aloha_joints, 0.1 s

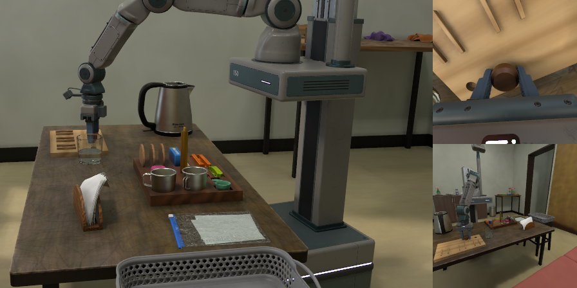R joints 17 79 -20 69 34 37 -19, 592 -288 32, 0 0 -100, -51 -86 0, 41. Torso joints 439. Base. Camera 985 1555 512, -41 -88 -26, -91 41 4
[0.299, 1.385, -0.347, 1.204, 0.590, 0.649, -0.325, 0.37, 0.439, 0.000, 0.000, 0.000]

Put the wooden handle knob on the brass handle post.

[0.298, 1.374, -0.346, 1.214, 0.588, 0.648, -0.330, 0.29, 0.439, 0.000, 0.000, 0.000]
